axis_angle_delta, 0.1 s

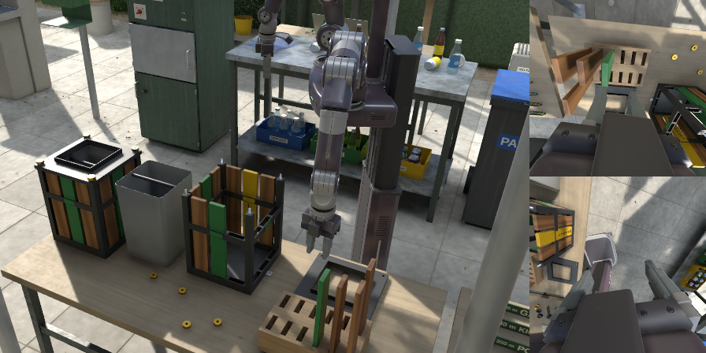R 300 -282 618, 0 0 -100, 0 -100 0, 94. L 166 603 417, 0 0 -100, 85 -53 0, 37. Base. Camera 347 1718 1323, -2 -86 -51, -100 1 2

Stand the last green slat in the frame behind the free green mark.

right position: 0.0 0.0 0.0
left position: -1.3 1.5 -1.0; rotation: 0.07 0.06 1.00 5.0
base: 0.0 0.0 0.0
